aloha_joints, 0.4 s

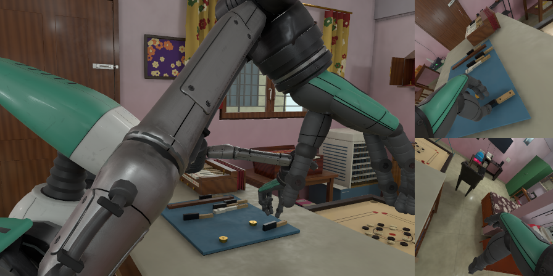R joints 142 56 -75 98 -88 105 -138, 482 -241 358, 0 0 -100, 100 0 0, 96, tips 15 -12 123, 21 106 124, 4 106 125, -13 107 122, -28 104 102. L joints 128 39 -131 51 91 -105 126, 595 492 69, 1 1 -100, 57 -82 0, 18, tips 15 -30 125, 23 -64 125, 6 -63 125, -10 -40 66, -21 -39 60. Torso joints 146. Base. Camera 321 -579 466, 4 99 -13, 100 -4 2
[2.241, 0.681, -2.293, 0.887, 1.580, -1.830, 2.200, 0.19, 0.015, -0.030, 0.125, 0.023, -0.064, 0.125, 0.006, -0.063, 0.125, -0.010, -0.040, 0.066, -0.021, -0.039, 0.060, 2.479, 0.976, -1.306, 1.710, -1.530, 1.837, -2.401, 1.00, 0.015, -0.012, 0.123, 0.021, 0.106, 0.124, 0.004, 0.106, 0.125, -0.013, 0.107, 0.122, -0.028, 0.104, 0.102, 0.146, 0.000, 0.000, 0.000]

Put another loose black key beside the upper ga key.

[2.229, 0.685, -2.290, 0.894, 1.578, -1.820, 2.210, 0.19, 0.015, -0.030, 0.125, 0.023, -0.064, 0.125, 0.007, -0.064, 0.126, -0.010, -0.040, 0.065, -0.021, -0.039, 0.060, 2.479, 0.975, -1.306, 1.709, -1.530, 1.837, -2.401, 1.00, 0.015, -0.012, 0.123, 0.021, 0.106, 0.124, 0.004, 0.106, 0.125, -0.013, 0.107, 0.122, -0.028, 0.104, 0.102, 0.146, 0.000, 0.000, 0.000]
